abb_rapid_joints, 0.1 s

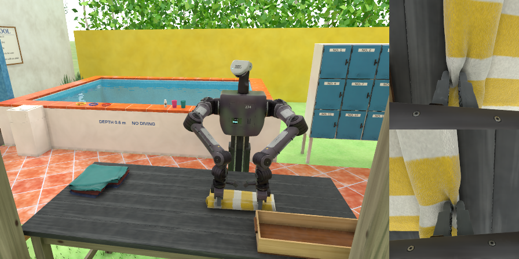R joints 88 13 -119 65 -66 16 54, 535 -108 39, -12 0 -99, 99 0 -12, 7. L joints 90 14 -120 68 -65 16 56, 525 110 38, -13 0 -99, -99 0 13, 12. Torso joints 765. Base. Camera 1750 -44 898, -93 -15 -34, -16 99 -1
T_ROB_R: MoveAbsJ [88.4,13.3,-118.9,64.9,-66.5,16.0,53.8], vmax, fine, tool0;
T_ROB_R: g_MoveTo 6.6;
T_ROB_L: MoveAbsJ [89.6,14.4,-120.5,68.4,-65.1,16.3,55.9], vmax, fine, tool0;
T_ROB_L: g_MoveTo 11.9;
Set_torso [764.7];
Set_base [0.0,0.0,0.0];

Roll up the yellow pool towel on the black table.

T_ROB_R: MoveAbsJ [89.1,14.9,-118.4,67.9,-64.6,12.0,55.3], vmax, fine, tool0;
T_ROB_R: g_MoveTo 5.2;
T_ROB_L: MoveAbsJ [90.8,15.9,-120.6,71.7,-62.7,12.2,57.8], vmax, fine, tool0;
T_ROB_L: g_MoveTo 8.6;
Set_base [0.1,0.0,0.0];
